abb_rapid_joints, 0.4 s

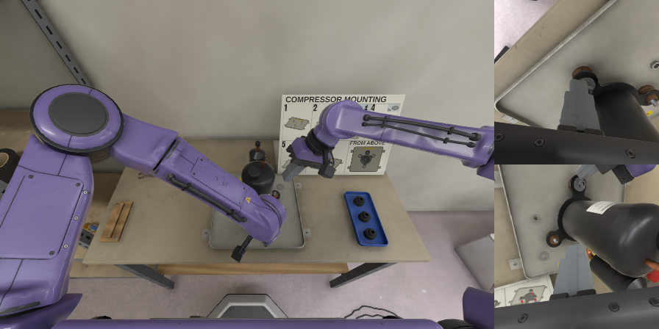R joints 113 51 64 110 -39 -71 58, 460 -115 185, -7 42 -90, -15 89 43, 0. L joints 113 1 56 117 -80 -65 84, 349 -36 62, 23 -1 -97, 73 66 17, 0. Torso joints 739. Base. Head 0 52. Camera 125 0 664, 62 0 -79, 0 -100 0
T_ROB_R: MoveAbsJ [113.3,51.0,63.6,110.4,-39.2,-71.5,57.9], vmax, fine, tool0;
T_ROB_R: g_MoveTo 0.0;
T_ROB_L: MoveAbsJ [113.4,1.3,56.3,117.3,-79.6,-64.7,84.0], vmax, fine, tool0;
T_ROB_L: g_MoveTo 0.0;
Set_torso [739.2];
Set_base [0.0,0.0,0.0];
Set_head [-0.1,52.0];

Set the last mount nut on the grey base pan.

T_ROB_R: MoveAbsJ [113.1,51.0,63.6,110.4,-39.3,-71.3,57.8], vmax, fine, tool0;
T_ROB_R: g_MoveTo 0.2;
T_ROB_L: MoveAbsJ [114.1,4.6,54.4,117.0,-79.5,-59.3,111.6], vmax, fine, tool0;
T_ROB_L: g_MoveTo 46.8;
Set_torso [740.5];
Set_head [0.1,51.8];
